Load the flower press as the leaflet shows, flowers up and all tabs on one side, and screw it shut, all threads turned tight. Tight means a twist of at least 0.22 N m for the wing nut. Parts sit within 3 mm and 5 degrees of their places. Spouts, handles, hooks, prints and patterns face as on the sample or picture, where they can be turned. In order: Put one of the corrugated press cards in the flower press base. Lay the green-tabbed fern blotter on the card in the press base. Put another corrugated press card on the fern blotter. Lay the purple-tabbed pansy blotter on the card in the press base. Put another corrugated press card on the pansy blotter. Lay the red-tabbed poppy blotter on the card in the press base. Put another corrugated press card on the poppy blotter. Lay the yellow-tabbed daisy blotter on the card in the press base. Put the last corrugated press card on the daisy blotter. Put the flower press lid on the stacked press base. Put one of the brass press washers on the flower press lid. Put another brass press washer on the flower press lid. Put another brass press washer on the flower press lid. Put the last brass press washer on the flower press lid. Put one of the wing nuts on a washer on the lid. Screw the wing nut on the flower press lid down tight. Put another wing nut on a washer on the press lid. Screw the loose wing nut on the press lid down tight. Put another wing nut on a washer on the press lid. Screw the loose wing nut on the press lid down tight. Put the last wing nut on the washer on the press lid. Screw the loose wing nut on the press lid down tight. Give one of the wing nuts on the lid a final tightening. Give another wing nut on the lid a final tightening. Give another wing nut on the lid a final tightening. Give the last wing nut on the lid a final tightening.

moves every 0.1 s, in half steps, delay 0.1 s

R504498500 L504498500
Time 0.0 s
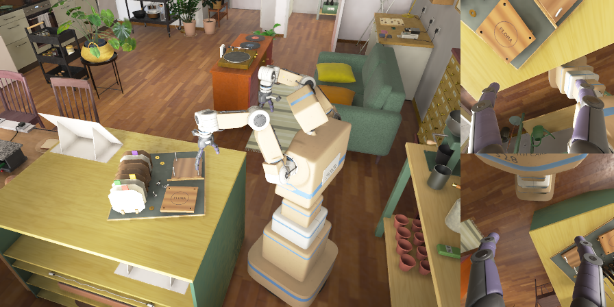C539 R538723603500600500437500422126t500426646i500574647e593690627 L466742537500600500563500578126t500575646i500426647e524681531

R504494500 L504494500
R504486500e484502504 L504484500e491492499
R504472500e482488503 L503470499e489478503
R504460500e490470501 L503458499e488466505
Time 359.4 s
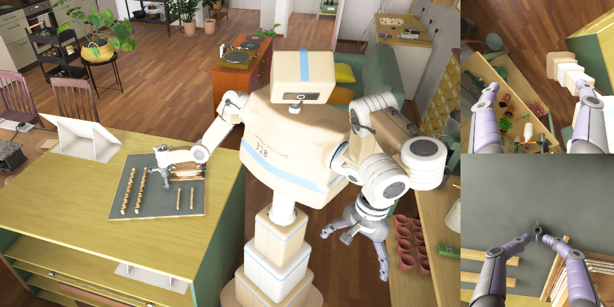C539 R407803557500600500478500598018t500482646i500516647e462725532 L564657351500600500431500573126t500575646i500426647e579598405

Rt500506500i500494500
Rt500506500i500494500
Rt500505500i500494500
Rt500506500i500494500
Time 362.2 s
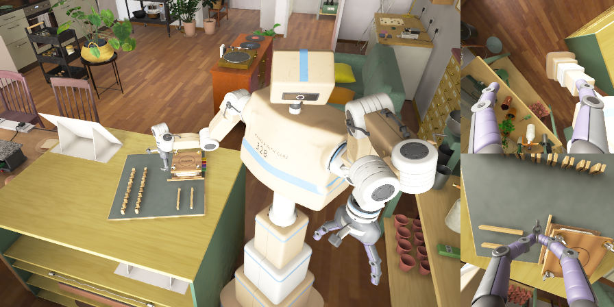C539 R410775562500600500483500599000t500492646i500507647e468724554 L557657349500600500435500576126t500575646i500426647e576598401

B520517434
B522520427
B523520423
B523520423
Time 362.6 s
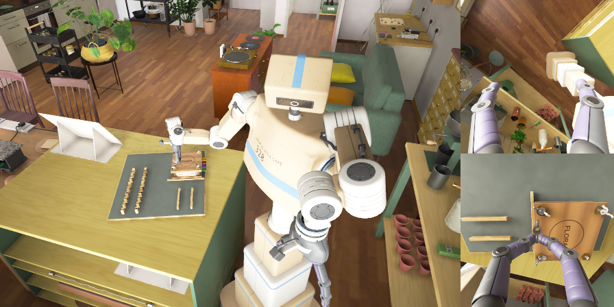C539 R426775576500600500502500600000t500492646i500507647e480724558 L529657339500600500451500587126t500575646i500426647e559598388

B522519427
B520518433
B517515441
B514512453
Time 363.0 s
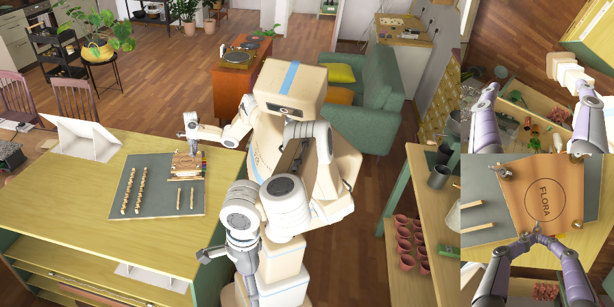C539 R445775589500600500522500597000t500492646i500507647e496724559 L498657335500600500469500595126t500575646i500426647e537598378

B510509466
B505505482
hold
hold
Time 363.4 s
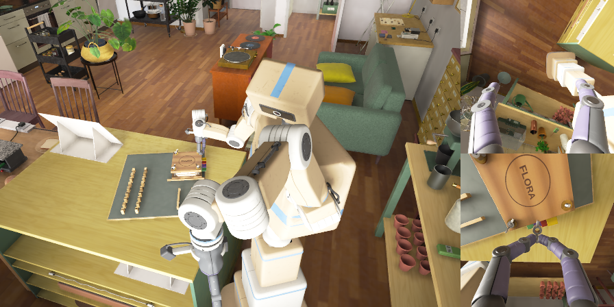C539 R453775593500600500530500595000t500492646i500507647e503724559 L485657336500600500477500597126t500575646i500426647e525598374

hold
hold
hold
hold
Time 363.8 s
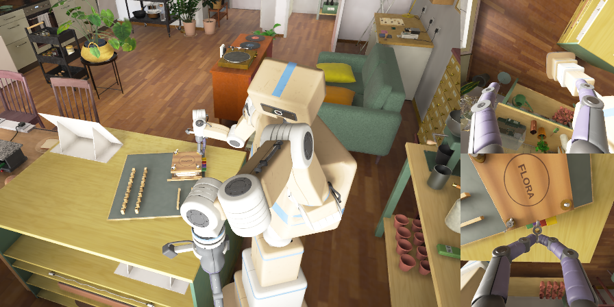C539 R454775593500600500530500595000t500492646i500507647e503724559 L485657336500600500477500597126t500575646i500426647e525598374

hold
hold
R502498513500482500500
R498500527500462500500
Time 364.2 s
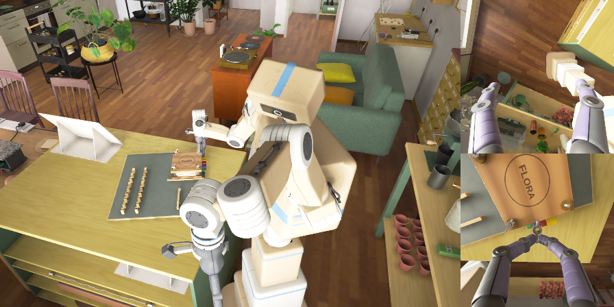C539 R454775593500600500529500596000t500492646i500507647e503724559 L485657336500600500477500597126t500575646i500426647e525598374

R495504541500440500500
R493508552500426500500
R494510557500420500500
R494508557501420503500
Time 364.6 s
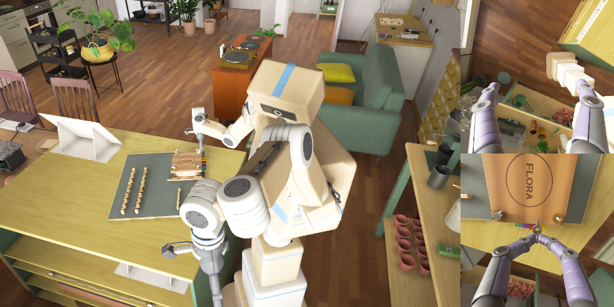C539 R452776602500600499485501599000t500492646i500507647e497723558 L485657336500600500477500597126t500575646i500426647e525598374

R495504544501436503500
R497502528502456501500
R501500514502478501500
R502496504502492501500
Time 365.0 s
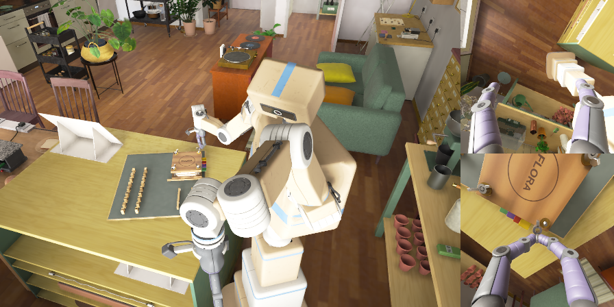C539 R451778610500600499447501585000t500492646i500507647e492719560 L485657336500600500477500597126t500575646i500426647e525598374

hold
hold
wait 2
R504498500
R504496500
